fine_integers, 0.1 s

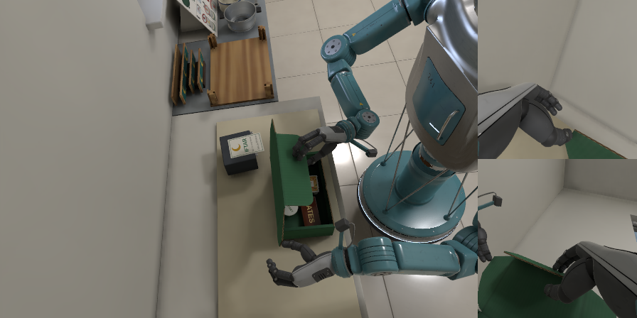R 564 98 219, 85 39 -35, 40 -6 91, 35, tips 15 25 124, 21 72 124, 5 78 125. L 691 330 208, 56 -66 -50, -77 -64 0, 41, tips 15 -19 124, 21 -74 125, 4 -74 125. Base. Camera 694 521 1001, 5 -52 -85, -97 18 -16
56365,9828,21911,14123,17304,13909,3503,1530,2520,12391,2085,7207,12401,468,7839,12477,69052,33006,20845,21814,-10172,12574,4052,1525,-1884,12406,2116,-7446,12521,439,-7425,12510,0,0,0

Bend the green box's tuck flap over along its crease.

53887,10241,21819,14765,17719,13593,3239,1538,2374,12471,2066,7085,12569,368,7139,12377,69092,33004,20823,21819,-10161,12574,3895,1625,-2084,12506,2112,-7421,12493,435,-7417,12514,11,-12,3
